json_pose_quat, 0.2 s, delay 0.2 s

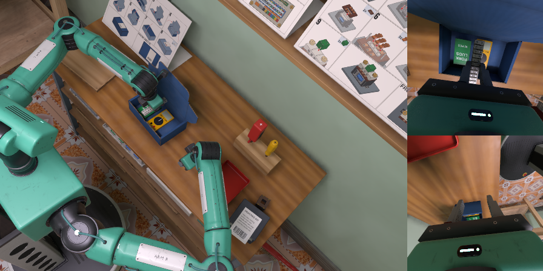R 519 -215 130, 0 34 -94, -100 0 0, 56. L 562 46 118, 22 1 -98, 0 -100 -1, 21. Base. Camera 79 -548 1446, 37 25 -89, 75 -65 13
{"right": {"position": [0.519, -0.215, 0.130], "rotation": [0.123, -0.697, 0.696, 0.124], "gripper": 0.056}, "left": {"position": [0.562, 0.046, 0.118], "rotation": [0.003, -0.994, 0.003, -0.110], "gripper": 0.021}, "base": [0.000, 0.000, 0.000]}

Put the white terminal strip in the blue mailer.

{"right": {"position": [0.518, -0.216, 0.130]}, "left": {"position": [0.569, -0.029, 0.104], "rotation": [0.001, -0.994, 0.003, -0.111], "gripper": 0.010}}
